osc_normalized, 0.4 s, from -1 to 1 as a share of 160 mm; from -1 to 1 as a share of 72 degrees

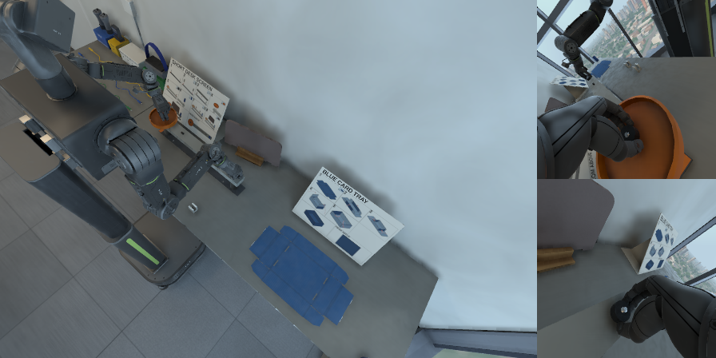R 400 -256 134, 0 -1 -100, 46 -89 1, 21, tips 8 23 103, 18 60 105, 4 53 104, -9 36 47, -18 35 43. L 410 246 139, 0 -1 -100, 25 97 -1, 23, tips 18 -21 104, 20 -57 105, 4 -58 105, -8 -36 47, -18 -35 43. Base. Camera -65 -666 1251, 44 21 -87, 62 -78 12

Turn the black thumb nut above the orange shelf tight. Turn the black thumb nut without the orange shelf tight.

[0.011, 0.002, 0.001, 0.001, 0.001, 0.225, 0.02, 0.021, -0.060, 0.007, 0.006, 0.044, 0.000, 0.003, 0.077, 0.011, -0.002, -0.005, 0.020, -0.004, -0.002, 0.015, 0.006, 0.001, -0.008, 0.000, 0.001, 0.224, 0.07, -0.027, 0.050, 0.000, 0.001, -0.041, 0.001, 0.002, -0.034, 0.000, 0.003, 0.003, 0.021, -0.001, 0.007, 0.019, 0.002, 0.001, 0.001]
